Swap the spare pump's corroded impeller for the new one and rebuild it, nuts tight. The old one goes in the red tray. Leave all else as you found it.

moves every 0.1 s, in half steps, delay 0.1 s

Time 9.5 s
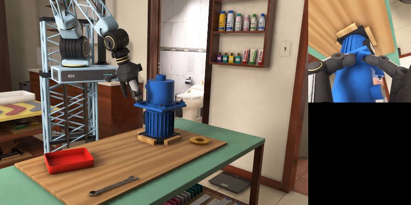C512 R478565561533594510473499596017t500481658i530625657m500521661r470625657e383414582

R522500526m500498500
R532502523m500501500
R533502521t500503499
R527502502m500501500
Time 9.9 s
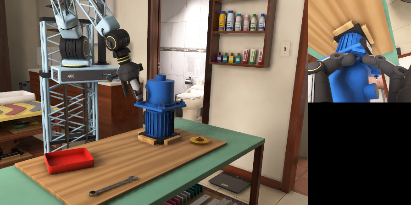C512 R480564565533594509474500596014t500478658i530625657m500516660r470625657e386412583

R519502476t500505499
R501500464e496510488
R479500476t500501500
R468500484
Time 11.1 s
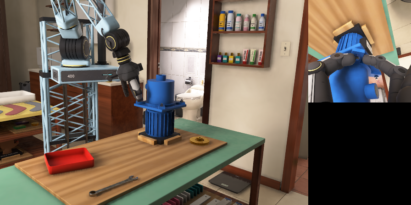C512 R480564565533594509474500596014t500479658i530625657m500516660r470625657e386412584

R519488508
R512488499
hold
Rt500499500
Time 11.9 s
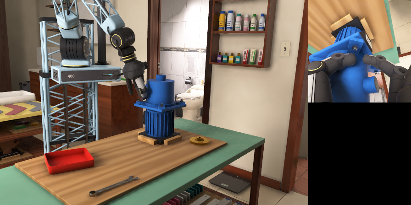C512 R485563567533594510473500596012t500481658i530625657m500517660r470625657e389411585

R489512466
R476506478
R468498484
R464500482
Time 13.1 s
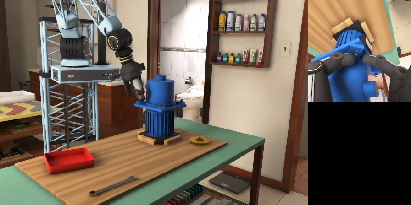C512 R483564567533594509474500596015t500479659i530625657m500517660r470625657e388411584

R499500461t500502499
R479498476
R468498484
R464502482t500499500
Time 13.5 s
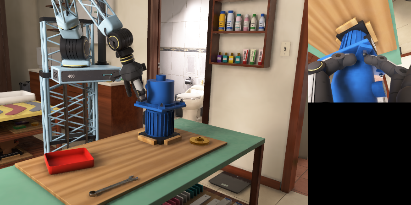C512 R483564562533594509474500596016t500481657i530625657m500520661r470625657e387413582

R468502497m500495498
R481502524m500492498
R502500536m500493498
R520500527m500498500
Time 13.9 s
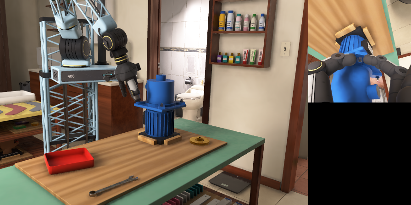C512 R477564563533594509474500596013t500480657i530625657m500517660r470625657e383412583

R532500519t500501500m500501500
R533500521t500503499
R527500502
R519502476t500505499
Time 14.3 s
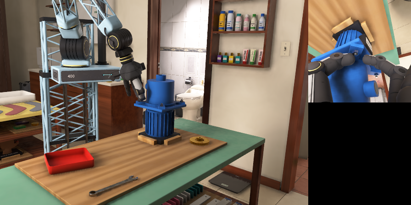C512 R483564567533594509474500596015t500479658i530625657m500517660r470625657e387412584

R501500464t500502500
R479500476
R467498482t500499500
R464502482
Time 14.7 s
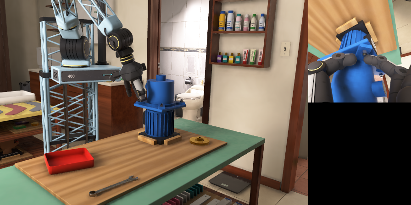C512 R483564562533594509474500596015t500481658i530625657m500520661r470625657e387414582

R468502497m500495498
R481502524m500492498
R502500536m500493498
R519500526m500498500
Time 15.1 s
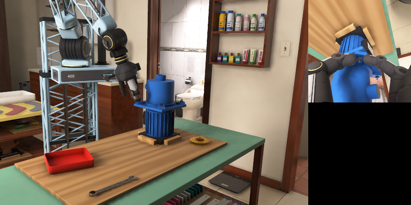C512 R477564563533594509474500596013t500480657i530625657m500517660r470625657e382413583

R532500519m500501500e535494507
R533500521t500503499e536494505
R528502504e525504496
R519502476t500505499e510514483
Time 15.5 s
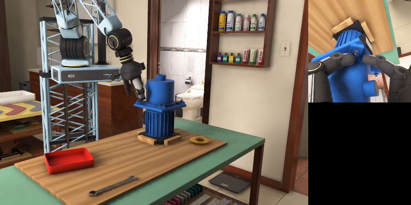C512 R483564567533594509474500596014t500479658i530625657m500517660r470625657e388411585

R500500463t500502500
R479498476
R468500484t500499500
R464502482
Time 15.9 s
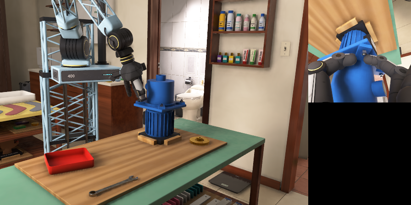C512 R482564562533594509473500596015t500481658i530625657m500520661r470625657e387413582

R468502497m500495498
R479502525m500493498
R502500536m500494498
R522498526m500499500
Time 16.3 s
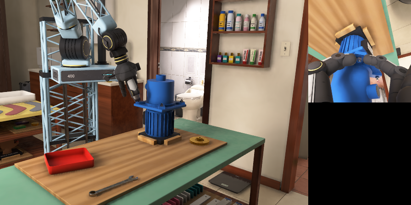C512 R477564563533594509474500596013t500480658i530625657m500517660r470625657e382412583

R533500521
R534500522t500503499
R528502504t500504499
R518502474t500505499
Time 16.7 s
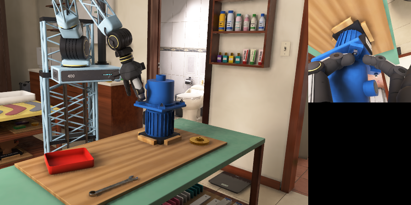C512 R483564567533594509474500596014t500478658i530625657m500516660r470625657e387411584

R500500463
R478500474t500501500
R468498484t500499500
R464500482
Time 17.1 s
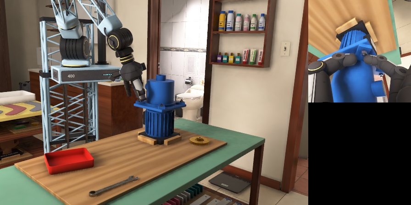C512 R482563562533594509474500596014t500482658i530625657m500520661r470625657e386413582

R468502497
R481502524m500493497
R502500536
R522500526m500499499
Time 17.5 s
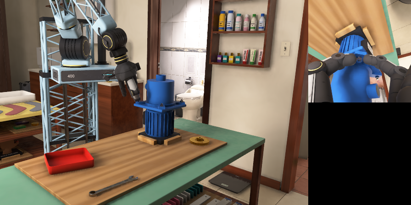C512 R477564563533594509474500596013t500481658i530625657m500517660r470625657e382412583

R533500521m500501501e535496507
R534500522t500503499m500501501
R527496520t500504499
R519488508t500505499
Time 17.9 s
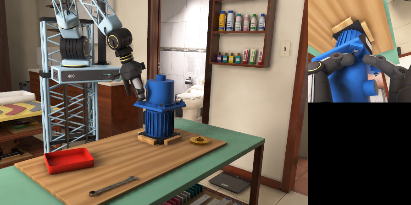C512 R483563567533594509474500596015t500478658i530625657m500517660r470625657e387411585

R510488497
Rt500501500
Rt500499500
R500500500
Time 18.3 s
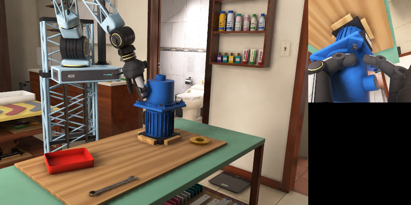C512 R485562567533594509474500596011t500482658i530625657m500517660r470625657e389411586

hold
R501506484
R501512464
R491512464500498500500
R475506476
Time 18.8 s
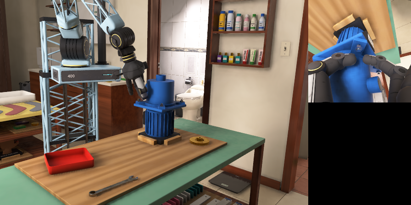C512 R485563564533594509473500596012t500481658i530625657m500517660r470625657e389412583

R466500485
R462502483
R465504496m500495498
R479502523m500493497
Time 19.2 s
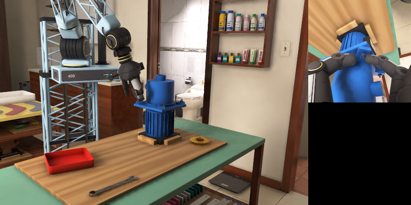C512 R479563561533594510473500596018t500481658i530625657m500523662r470625657e384413582

R502500536m500494497
R520498527m500499499
R532500519m500500501
R533502521t500503499m500501501
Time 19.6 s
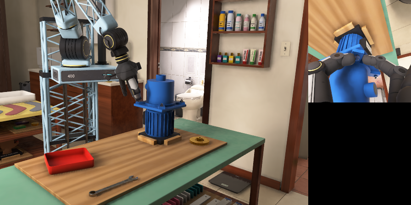C512 R478563564534594509473500596014t500478659i530625657m500516659r470625657e384412584

R528502504
R519500476t500504499
R501500464
R481500474t500501500
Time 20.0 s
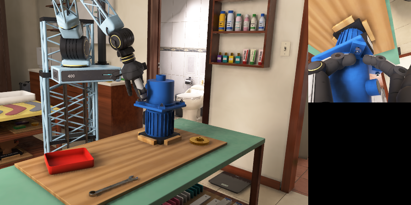C512 R484563564533594509473500596013t500481658i530625657m500517660r470625657e388413583

R468498484e480496503
R464500482t500499500e476496505
R468504497m500495498
R479502523m500493497
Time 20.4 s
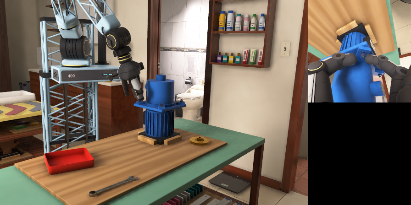C512 R479563561533594509473500596017t500481658i530625657m500522662r470625657e384413583

R501500534
R520498527m500499499
R532500519m500501501
R533502521t500503499m500501501
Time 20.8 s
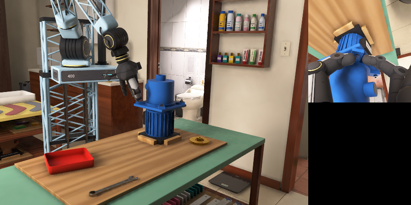C512 R479563564533594509473500596014t500478659i530625657m500516659r470625657e384411585

R526502501
R517500472t500504499
R500500463t500502500
R479500476t500501500
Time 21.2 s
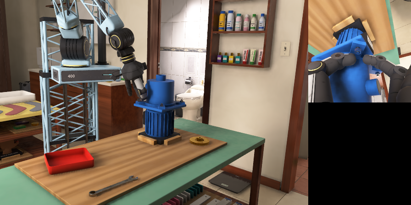C512 R484563564533594509473500596013t500481658i530625657m500517660r470625657e388412583

R468498484t500499500
R466500481t500499500
R472502499m500495498
R481502524m500493497
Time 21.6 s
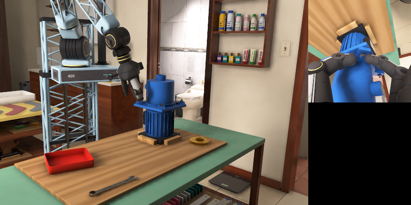C512 R479563560533594510473500596018t500481658i530625657m500523662r470625657e383413582

R502500536m500495498
R520500527m500499500
R532502519
R533500521t500503499m500501500
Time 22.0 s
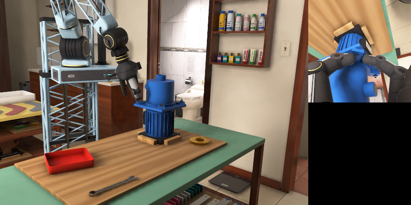C512 R479563564533594509473500596014t500478659i530625657m500516660r470625657e384412584

R528494517t500504499
R519488506
R509488498
R503494498t500500499
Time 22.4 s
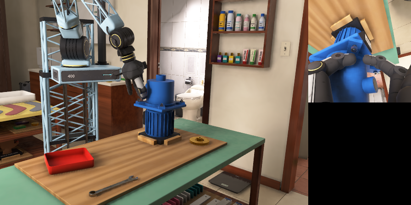C512 R484562567533594509473500596012t500481658i530625657m500517660r470625657e388411585

Rt500499500
Rt500499500
hold
R499506486
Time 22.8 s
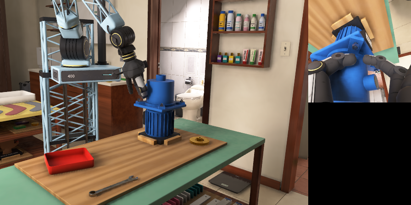C512 R485561567533594509473500596013t500481658i530625657m500517660r470625657e388411585

R501514467500502500500
R491514464
R478506477e488502497
R466498485e480496503
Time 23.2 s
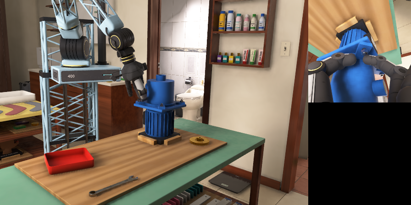C512 R484564561533594509474500596013t500481658i530625657m500517660r470625657e387413582

R465500483m500498500
R469502498m500495499
R481502524m500493498
R502500536m500494497
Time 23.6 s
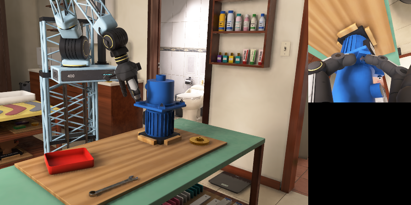C512 R477563561533594509474500596015t500481658i530625657m500519661r470625657e383413583

R521500524m500499499
R530502517
R533500521t500503499
R527500502
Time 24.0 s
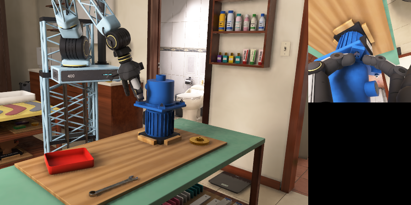C512 R481563565533594509474500597014t500478658i530625657m500516659r470625657e386411585

R518500474t500503499
R499500461
R479500476500500500500t500501500
R468500484t500500501
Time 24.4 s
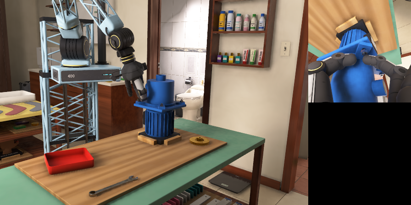C512 R483563561533594509474500596013t500481658i530625657m500517660r470625657e388413582

R464502482
R470502497t500499500m500495499
R481502524m500492498
R502500536m500494498
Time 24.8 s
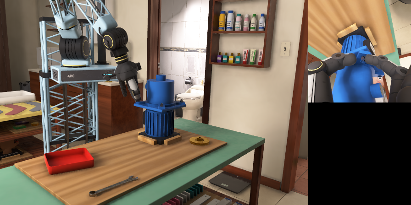C512 R477563561533594509474500596014t500481658i530625657m500519661r470625657e383413583

R520498527m500499499
R532500519m500501500
R533500521t500503499
R526496518
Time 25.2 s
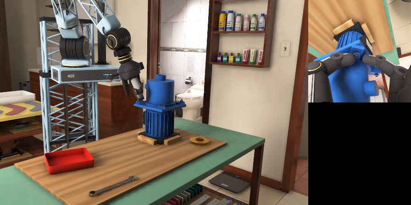C512 R481563566533594509474500596015t500478659i530625657m500516660r470625657e386411585

R519488506t500504499
R510486497t500502499
Rt500501500
Rt500499500
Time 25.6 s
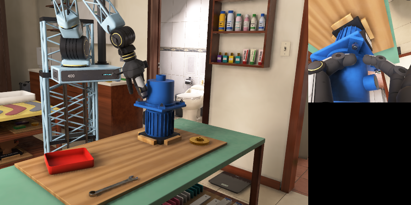C512 R485561567533594509473500596012t500481658i530625657m500517660r470625657e389410586

Rt500499500
hold
R499508486
R499516466e503518480
R488514464e494516482
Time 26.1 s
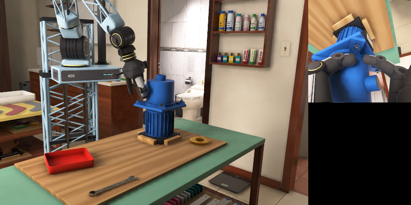C512 R485562565533594509474500596013t500481658i530625657m500517660r470625657e388411585

R476506478e481506492
R466498485e473500497
R464500482e472502499
R470502497m500495498e479496506
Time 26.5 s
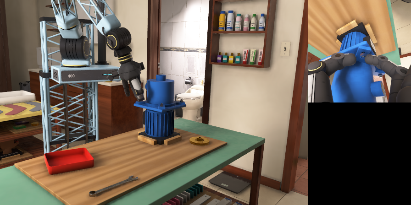C512 R480563561533594509473500596018t500481658i530625657m500522662r470625657e386413582

R482502526m500492497e494490515
R503500538e509488516
R520500527m500499500e523494508
R532500519e528498501
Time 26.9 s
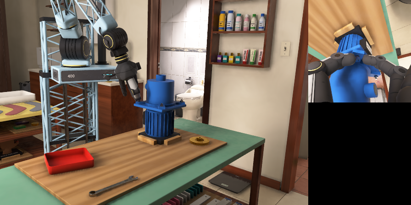C512 R478563564533594509474501596014t500478658i530625657m500516659r470625657e383411584

R533500521t500503499e528500501
R527500502t500504499e521506494
R517502472m500501500e510514483
R500500463t500502500e492514483
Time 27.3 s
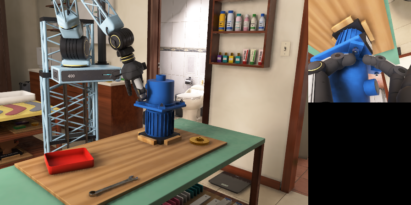C512 R484563565533594509473500596012t500480658i530625657m500516660r470625657e388411584

R481500474e480508493
R468498484t500499500e473502497
R465500483e473500497
R470502497m500495499e481496504
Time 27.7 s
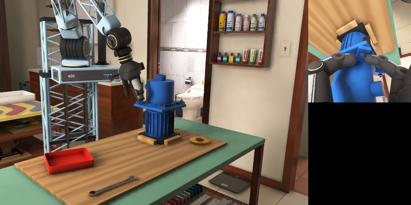C512 R480563561533594509473500596017t500481658i530625657m500522661r470625657e386413583

R482502526m500492498e491490514
R502500536e509490516
R520500527m500499499e523494508
R532500519m500501500e528498501
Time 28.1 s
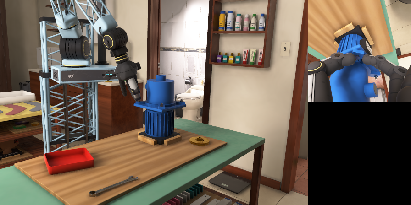C512 R478563564533594509474500596014t500479658i530625657m500516660r470625657e383411584

R533500521t500503499e530500503
R526494518t500504499e522498506
R519488506e509496506
R510488497e502498503
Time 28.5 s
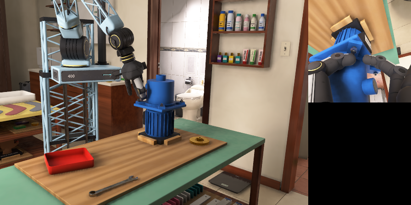C512 R484563567533594509473500596013t500480658i530625657m500517660r470625657e389411585

Rt500501500
Rt500499500
Rt500499500
R499500498
R501506484
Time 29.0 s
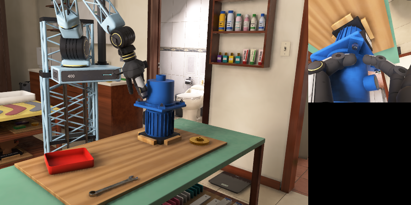C512 R485562567533594509473500596012t500481658i530625657m500517660r470625657e389410586

R501512467500498500500
R489510466
R475504476
R466500485
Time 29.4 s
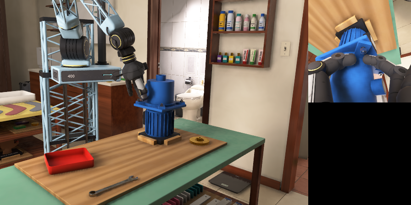C512 R484563562533594510473500596013t500481658i530625657m500517660r470625657e388413582

R464502482
R470502497m500495498
R481502524m500492497
R502500536500500500500
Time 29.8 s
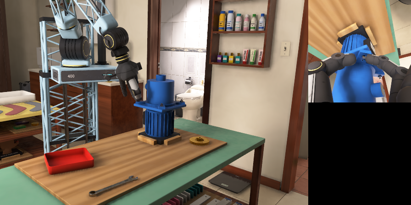C512 R478563560533594509473500596017t500481658i530625657m500521662r470625657e382413582

R519500526m500499500
R532500519
R533500521t500503499
R527500502m500501500e526502498
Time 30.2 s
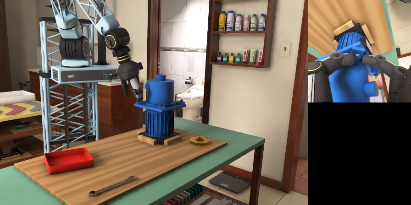C512 R480563565533594509473500596014t500478658i530625657m500516660r470625657e385412584

R518500471t500504499
R500500463t500502500
R479500476t500501500
R468500484t500499500
